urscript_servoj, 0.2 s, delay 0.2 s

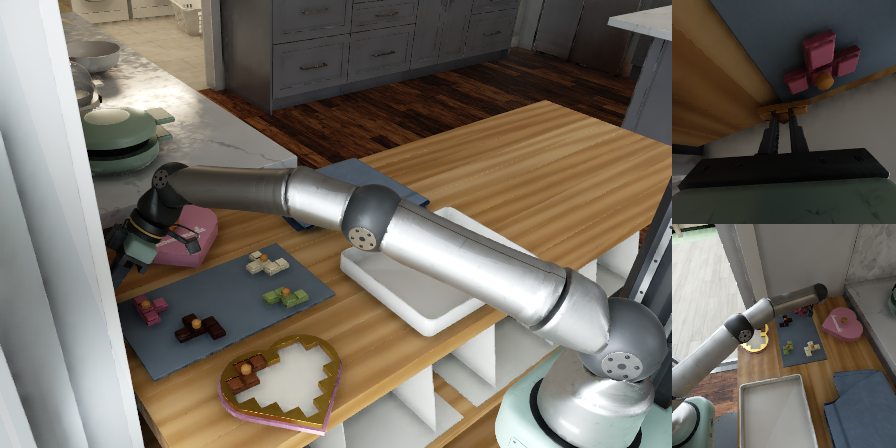R joints 58 69 -12 35 52 61 120, 526 -653 38, 64 -5 -76, 28 94 17, 14. Torso joints 463. Base. Camera 741 166 695, -57 -62 -54, -76 64 6
servoj([1.0192, 1.2060, -0.2117, 0.6070, 0.9020, 1.0705, 2.0888])
rq_move(222)
set_torso([0.463])
set_base([0.000, 0.000, 0.0000])

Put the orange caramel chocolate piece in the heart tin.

servoj([1.0347, 1.1968, -0.1968, 0.5744, 0.8878, 1.1551, 2.0375])
rq_move(255)
set_base([0.000, 0.000, 0.0001])
